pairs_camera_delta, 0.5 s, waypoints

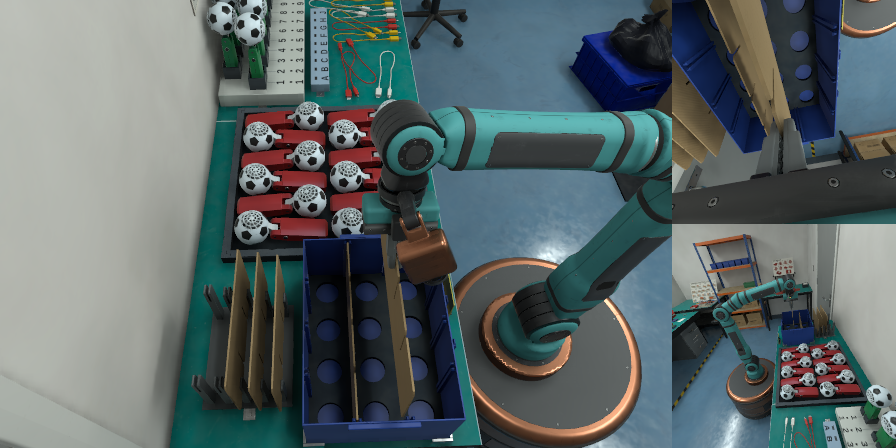R 98 58 800, 1 78 62, 100 -3 2, 2. Base. Camera 1014, 0 -55 -83

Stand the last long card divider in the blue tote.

position x=+18 y=+1 z=+2 rotation rx=-0.5 ry=+0.3 rz=+0.4 grip=-2 | base forward=+0 left=+0 turn_left=+0.0
